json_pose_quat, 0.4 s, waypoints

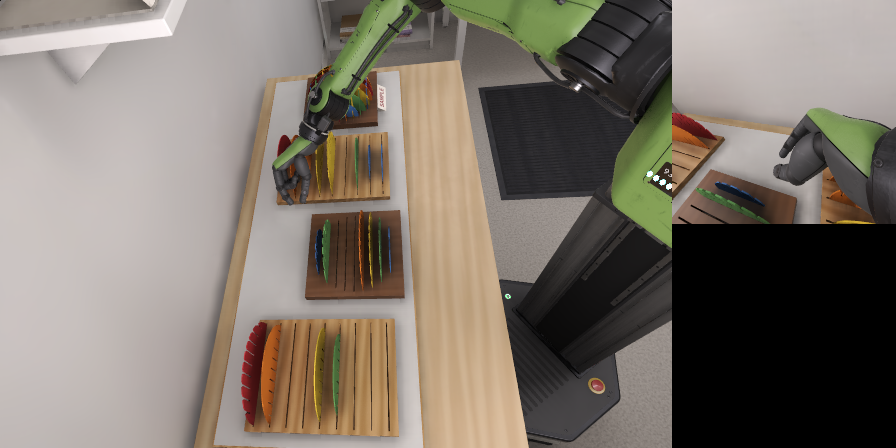R 440 -502 122, 31 55 -77, 83 -55 -6, 4, tips 15 33 124, 16 61 126, 6 43 74, -10 40 66. Base. Camera 561 47 843, -18 -51 -84, -83 54 -15
{"arm": {"position": [0.440, -0.502, 0.122], "rotation": [0.182, -0.833, -0.439, -0.282], "gripper": 0.004, "thumb": [0.015, 0.033, 0.124], "index": [0.016, 0.061, 0.126], "middle": [0.006, 0.043, 0.074], "ring": [-0.010, 0.040, 0.066]}, "base": [0.000, 0.000, 0.000]}

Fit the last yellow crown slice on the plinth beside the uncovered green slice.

{"arm": {"position": [0.412, -0.543, 0.137], "rotation": [0.214, -0.796, -0.486, -0.292], "thumb": [0.015, 0.034, 0.124], "index": [0.015, 0.061, 0.125]}}
